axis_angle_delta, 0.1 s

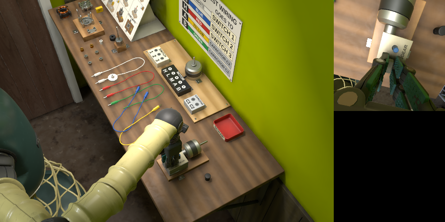R 659 -289 81, 0 -1 -100, 19 -98 1, 14. Camera 473 -914 1246, 17 57 -80, 95 -31 -2

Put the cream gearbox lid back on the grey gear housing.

position: 0.0 0.0 0.0; rotation: -0.85 -0.03 -0.53 0.1; gripper: 2.6
